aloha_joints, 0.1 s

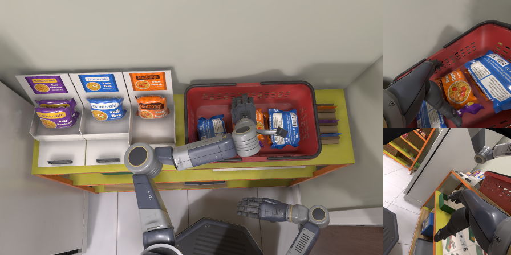R joints 71 -14 -50 100 54 -114 -101, 288 -49 727, -3 50 -87, -6 86 50, 96, tips 15 -12 123, 21 106 124, 4 106 125, -13 107 122, -28 104 102. L joints 21 78 -76 90 44 -88 78, 571 42 922, 3 -16 -99, -97 -23 0, 96, tips 15 30 112, 21 -124 112, 4 -124 114, -13 -125 110, -29 -120 89. Torso joints 494. Base. Camera 207 163 2061, 26 5 -96, 21 -98 0
[0.375, 1.366, -1.320, 1.572, 0.760, -1.528, 1.368, 1.00, 0.015, 0.030, 0.112, 0.021, -0.124, 0.112, 0.004, -0.124, 0.114, -0.013, -0.125, 0.110, -0.029, -0.120, 0.089, 1.247, -0.251, -0.880, 1.748, 0.941, -1.991, -1.754, 1.00, 0.015, -0.012, 0.123, 0.021, 0.106, 0.124, 0.004, 0.106, 0.125, -0.013, 0.107, 0.122, -0.028, 0.104, 0.102, 0.494, 0.000, 0.000, 0.000]

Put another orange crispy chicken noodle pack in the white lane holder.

[0.385, 1.302, -1.363, 1.571, 0.695, -1.480, 1.384, 1.00, 0.015, 0.030, 0.112, 0.021, -0.124, 0.112, 0.004, -0.124, 0.114, -0.013, -0.125, 0.110, -0.029, -0.120, 0.089, 1.247, -0.251, -0.879, 1.747, 0.941, -1.990, -1.755, 1.00, 0.015, -0.012, 0.123, 0.021, 0.106, 0.124, 0.004, 0.106, 0.125, -0.013, 0.107, 0.122, -0.028, 0.104, 0.102, 0.494, 0.000, 0.000, 0.000]
